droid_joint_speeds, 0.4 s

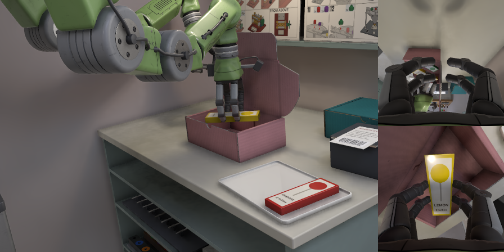R joints -29 18 43 46 130 134 -62, 535 58 966, 0 0 -100, -74 -67 0, 43, tips 19 -30 146, 18 29 146, -18 29 146, -18 -30 147. L joints 16 29 41 41 138 154 -72, 612 258 1049, 0 -37 -93, 100 0 0, 20, tips 18 18 131, 18 -18 131, -18 -18 131, -18 18 131. Torso joints 797. Base. Camera -110 -805 1273, 49 82 -29, 84 -53 -12

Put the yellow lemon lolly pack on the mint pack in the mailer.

[0.00, 0.06, -0.31, 0.03, 0.24, -0.37, 0.24, 0.78, 0.000, -0.003, -0.001, 0.000, 0.005, 0.001, 0.000, 0.005, 0.001, 0.000, -0.004, 0.000, 0.00, 0.00, 0.00, 0.00, 0.00, 0.00, 0.00, 0.84, 0.000, 0.000, 0.000, 0.000, 0.000, 0.000, 0.000, 0.000, 0.000, 0.000, 0.000, 0.000, 0.000, 0.000, 0.000, 0.000]
